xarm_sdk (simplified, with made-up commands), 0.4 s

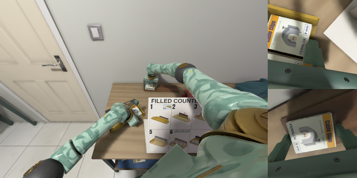R 601 -522 27, 14 -14 -98, -69 -72 0, 96. L 395 -236 26, 5 -57 -82, -100 3 -7, 0. Base. Head -33 42. Camera 144 -46 562, 63 -41 -67, -54 -84 0
right.set_servo_cartesian([601.1, -521.8, 27.3, 179.8, -11.6, -43.6])
right.set_gripper_position(740)
left.set_servo_cartesian([394.9, -235.5, 25.9, -174.9, -34.3, -94.5])
left.set_gripper_position(0)
base.move(0.0, 0.0, 0.0)
head.move(-32.9, 41.7)

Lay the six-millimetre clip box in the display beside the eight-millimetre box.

right.set_servo_cartesian([602.0, -521.8, 27.0, 179.8, -11.6, -44.1])
right.set_gripper_position(640)
left.set_servo_cartesian([394.8, -235.4, 25.7, -174.8, -34.4, -94.4])
